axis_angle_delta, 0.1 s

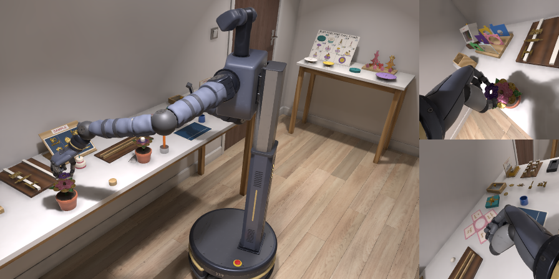R 423 -90 192, 87 10 -49, 4 -99 -13, 0, tips 21 44 81, 17 48 125, 7 44 75, -10 40 66, -22 39 59. L 572 648 168, 3 2 -100, -75 -66 -4, 22, tips 14 -21 124, 15 -71 125, 6 -45 63, -10 -43 56, -22 -42 51. Base. Camera -336 1563 1005, 27 -83 -49, -94 -34 4

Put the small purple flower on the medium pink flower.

right position: 0.0 0.0 0.0; thumb: 0.0 0.1 0.0; index: 0.0 0.0 0.0; middle: 0.0 0.0 0.0; ring: 0.0 0.0 0.0; little: 0.0 0.0 0.0
left position: 0.7 -0.2 -1.6; rotation: -0.36 0.93 -0.04 0.5; gripper: 0.7; thumb: 0.1 -2.1 -0.5; index: 0.3 2.1 -0.6; middle: 0.0 0.0 0.0; ring: 0.0 0.0 0.0; little: 0.0 0.0 0.0
base: 0.0 0.0 0.0
